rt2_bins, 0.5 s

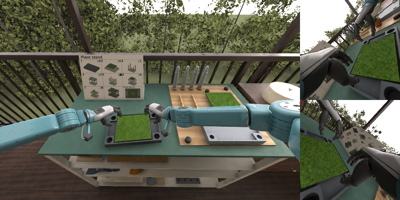R 522 -6 69, 24 25 -94, 70 62 35, 50, tips 15 14 124, 24 79 125, 6 79 125. L 505 186 71, 26 -21 -94, -72 60 -33, 48, tips 15 -15 124, 24 -79 125, 6 -79 125. Base. Head 0 44. Camera 139 0 561, 72 0 -69, 0 -100 0

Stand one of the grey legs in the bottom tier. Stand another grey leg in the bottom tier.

0 158 90 159 163 154 69 120 128 128 128 128 128 128 128 128 128 162 109 160 91 155 177 124 128 128 128 128 128 128 128 128 128 128 128 128 128 128
